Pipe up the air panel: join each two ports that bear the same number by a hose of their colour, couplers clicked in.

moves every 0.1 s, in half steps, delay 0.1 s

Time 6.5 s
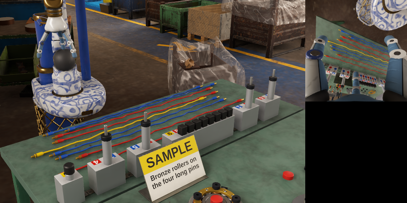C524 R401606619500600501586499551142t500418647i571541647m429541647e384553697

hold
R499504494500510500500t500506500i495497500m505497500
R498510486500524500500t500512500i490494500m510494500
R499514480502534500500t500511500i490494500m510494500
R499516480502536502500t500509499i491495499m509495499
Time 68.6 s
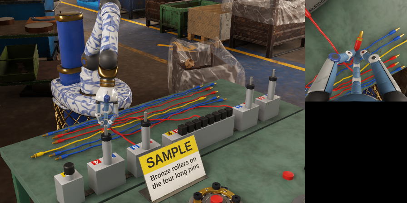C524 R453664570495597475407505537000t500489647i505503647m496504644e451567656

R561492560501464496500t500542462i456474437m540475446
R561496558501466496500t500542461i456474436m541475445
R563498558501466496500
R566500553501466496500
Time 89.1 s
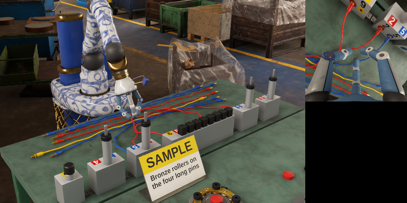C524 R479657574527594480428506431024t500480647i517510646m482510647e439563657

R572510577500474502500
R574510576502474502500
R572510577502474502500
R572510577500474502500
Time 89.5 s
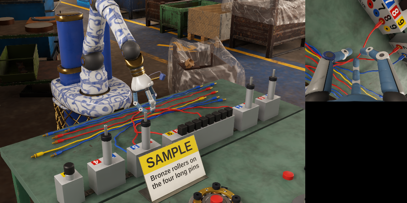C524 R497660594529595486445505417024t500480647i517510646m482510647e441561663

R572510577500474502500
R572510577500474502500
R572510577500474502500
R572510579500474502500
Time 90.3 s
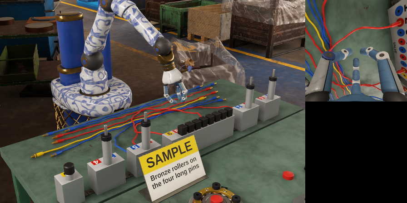C524 R529664628529596497481503402024t500480647i517510646m482510647e452563669

R572510577498474500500
R572510577500474500500
R572510577500474500500
R572510577498474500500
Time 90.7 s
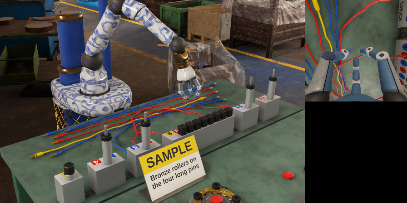C524 R544667646528596502501502400024t500480647i517510646m482510647e462566671

R572510579498474500500
R572516577498474500500
R569524573498476500500
R560532566500478500500
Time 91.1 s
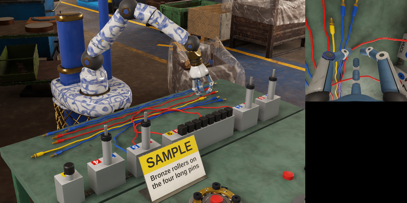C524 R561670663525597506521501402024t500480647i517510646m482510647e473573674

R546534550500484500500
R529528530500492498500
R512514512
hold
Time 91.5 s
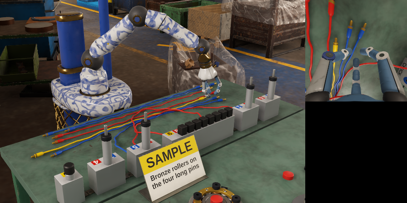C524 R570676674523597508533500406024t500480647i517510646m482510647e483581676

hold
hold
hold
R498498500
hold
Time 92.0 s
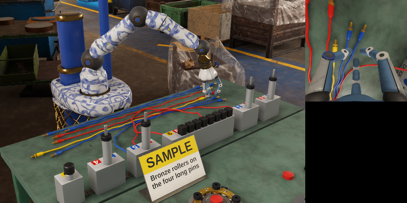C524 R571677674525597509533500406024t500480647i517510646m482510647e483581676

hold
hold
R512510502500496500500
R525522507500492500500
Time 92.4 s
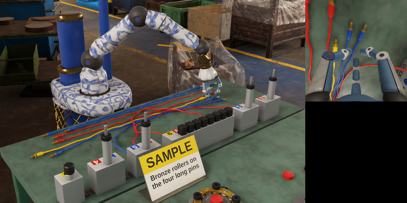C524 R571677675525597509533500406024t500480647i517510646m482510647e483581676

R529536508500490500500
R525544507500490500500
R515540504
R504528501
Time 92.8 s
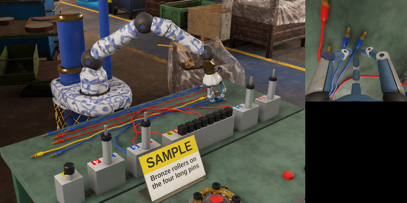C524 R577685676523597511540500408024t500480647i517510646m482510647e489589675

R498514500
R500508500500498500500
hold
Rm495501503
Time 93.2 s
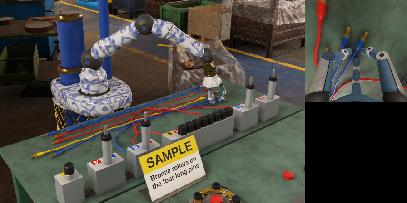C524 R577687676523597510541500409021t500480647i517510646m486509645e490591675

R500506502t500503500i498499500m498500502
R500508502t500505500i496498500m500499502
Rt500505500m500499502
R500510500t500505500i496498500m500499502
Rt500505500i496498500m501499502
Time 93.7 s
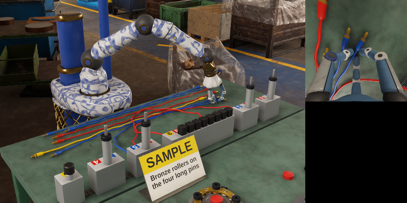C524 R577687676523597511541500409014t500485646i514508646m489507645e490591675

Rt500504500i496497500m501499502
Rt500505500i496497500m501498502
Rt500506500i496497500m502498501
Ri496497500m502497501
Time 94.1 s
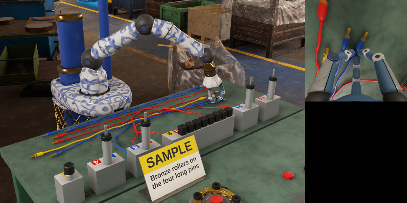C524 R577687676524597511541500409007t500488647i510506647m491506646e490591675

Rt500502499i495497500m499499500
Ri495496499
Ri494496499
R502510498t500503498i498498498m500499500
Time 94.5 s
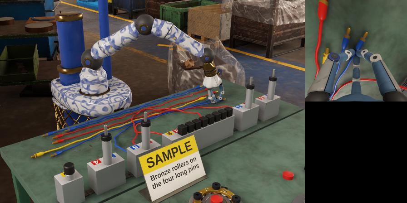C524 R577687676524597511541500409005t500487648i507505648m491506646e490591675

R502492498t500520489i477486482m520487486
R499468496t500535474i462478458m536478464e489486495
R496442488t500543461i456474437m543474443
R491436481t500539467i459475447m535477456
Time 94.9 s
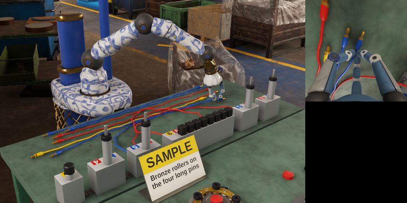C524 R577683675523597511541500409000t500489647i505505647m497504643e489590674

R494460487t500535474i462476457m531479466
R497486496t500530479i466479466m526482474
Rt500525485i472482475m521485482
Rt500523486i473483477m519486484
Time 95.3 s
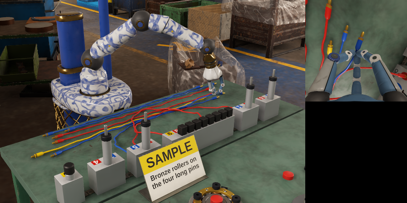C524 R576675673524597511541500409000t500489647i505505647m497505643e486586674

hold
R486492490500508500500
R464478475502520500500
R448468463504528497500
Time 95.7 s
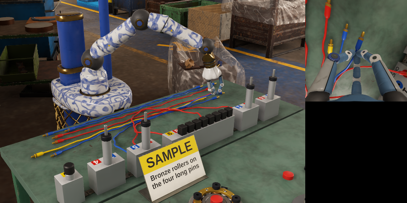C524 R574674672524597510536500407000t500489647i505505647m497504643e485585674

R439468456504530497500
R435470455504532497500
R433472453504532497500
R432476451504532499500t500526484i471482474m521485481
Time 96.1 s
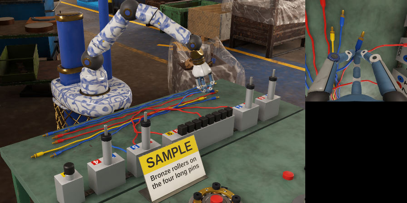C524 R561667662529596506513502401000t500489647i505505647m497504643e473573673

R434480451504534499500t500525485i472482475m521485482
R434484451504532497500t500528482i469481471m524484478
R430488451504532497500t500531478i465478464m528481472
R430490451504532497500t500535473i462476456m531479465
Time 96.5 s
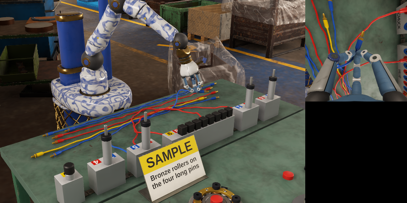C524 R546663651532595501488505401000t500489647i506505647m497504643e461565674

R432494451502532498500t500538469i459475449m534478459
R432498451502532498500t500541464i457474442m536476452
R432500449502532498500t500542462i456473438m537475449
R434500447501534496500
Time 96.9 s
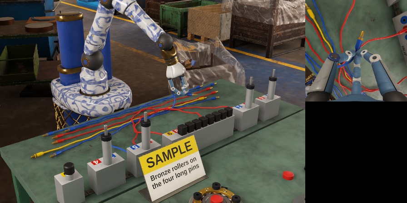C524 R531662640534594495464508407000t500489647i505504647m497505643e450560676

R436502447499532496500
R441504442499532496500
R448506435501532496500
R465510428501532496500
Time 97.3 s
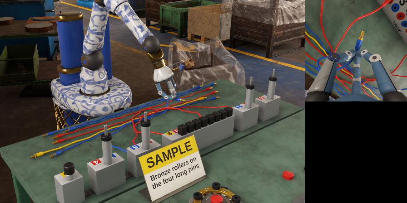C524 R519663629536593488445510417000t500489647i505504647m497504643e443557677

R485514423499532496500
R509518424497534496500
R528522427497534496500
R539530432497530496500
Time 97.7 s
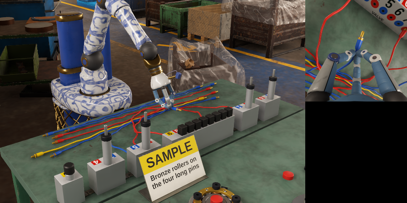C524 R516666610534591478424513436000t500489647i506504647m497504643e447560671

R543536435497526496500
R539538446497518496500
R530538457498508498500
R521528475
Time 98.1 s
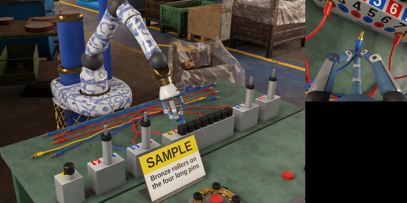C524 R523673598532591472415514449000t500489647i506504647m497505643e460568664

R509512491500500498500
Rt500540465i457474443m536476453
Rt500536471i460476453m532478462
Rt500532477i464478462m528481471
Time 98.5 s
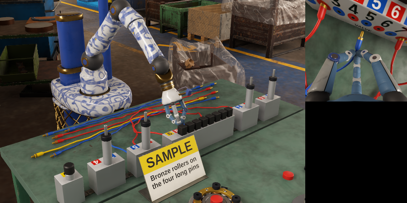C524 R526677594532590472414515450000t500489647i506504647m497505643e463571661

Rt500527482i469481471m523484478
R500500500t500523486i473483477m519486484
R505502493504504501500
R512502486508506503500t500525485i471482475m521485482
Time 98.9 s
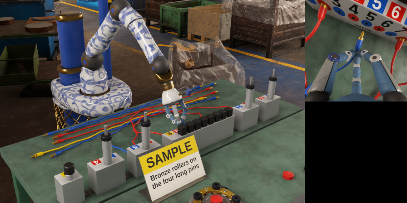C524 R526677594532590472415515450000t500489647i506504647m497504643e463571661

R514502482507504503500t500523486i473483477m519486484
R510502484502502502500
R508500487
R508500489
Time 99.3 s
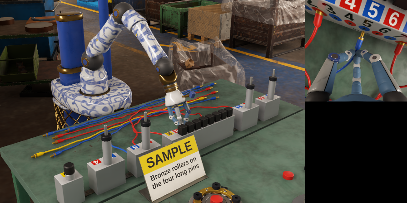C524 R528677591529592475413515454000t500489647i506504647m497504643e466574658

R508498489
R508498489
R507500489
R507500489t500527482i469481471m523484478
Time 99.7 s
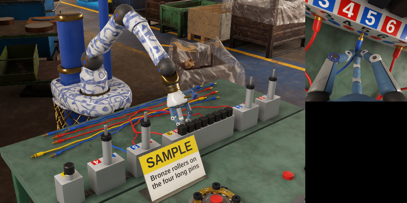C524 R530677589529592475413515454000t500489647i506504647m497504643e467576657

R507500491t500531478i465479464m528481472
Rt500535473i461477456m531479465
Rt500538469i459475449m534478459
Rt500541464i457474442m536476452
Rt500542462i456474438m537476449
